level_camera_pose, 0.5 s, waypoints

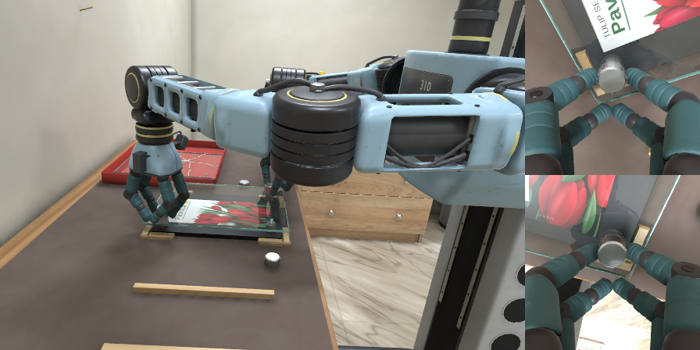R 56 304 751, 0 100 0, -33 0 94, 21, tips 18 -18 131, 19 18 131, -19 8 127, -19 -8 127. L -168 304 586, 0 100 0, 93 0 -36, 21, tips 19 18 131, 19 -19 131, -19 -8 127, -19 7 127. Base. Camera 1118, 2 35 94, 100 -7 0
R514576438500600500467500594021t500500500i500500500m500500500r500500500 L458576397500600500593500464021t500500500i500500500m500500500r500500500 B500500500

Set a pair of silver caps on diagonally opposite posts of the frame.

R514576438500600500467500594042t501489500i500511500m500516503r500484503 L458576396500600500593500464042t499511500i500490500m500484504r500516504
